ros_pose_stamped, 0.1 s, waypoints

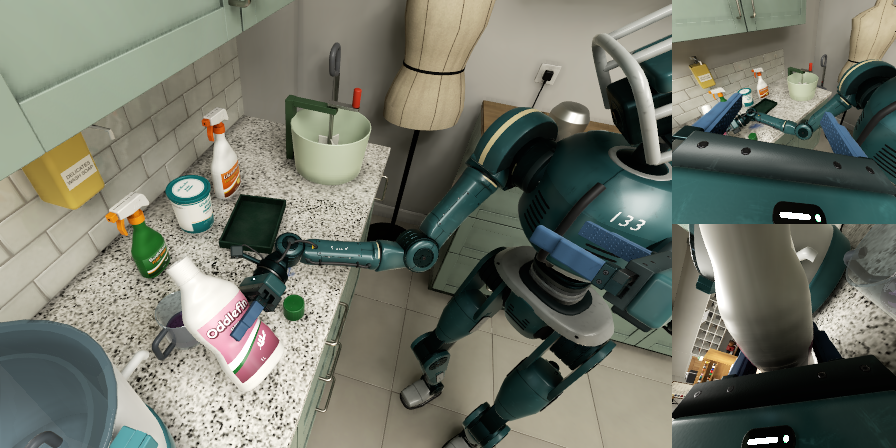R 722 -181 118, 81 57 -13, 33 -63 -71, 61. L 349 73 457, 2 -99 -16, -95 3 -30, 110. Camera 757 191 744, -39 -60 -69, -87 48 8
right_pose: {position: {x: 0.7223, y: -0.1813, z: 0.1176}, orientation: {x: -0.749, y: 0.067, z: -0.502, w: 0.427}}
right_gripper: {position: 0.0613}
left_pose: {position: {x: 0.3487, y: 0.0726, z: 0.4567}, orientation: {x: 0.455, y: -0.609, z: 0.526, w: 0.380}}
left_gripper: {position: 0.1100}

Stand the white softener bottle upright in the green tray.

right_pose: {position: {x: 0.7070, y: -0.2189, z: 0.1409}, orientation: {x: -0.752, y: 0.050, z: -0.536, w: 0.380}}
right_gripper: {position: 0.0514}
left_pose: {position: {x: 0.3475, y: 0.0726, z: 0.4571}, orientation: {x: 0.455, y: -0.610, z: 0.527, w: 0.380}}
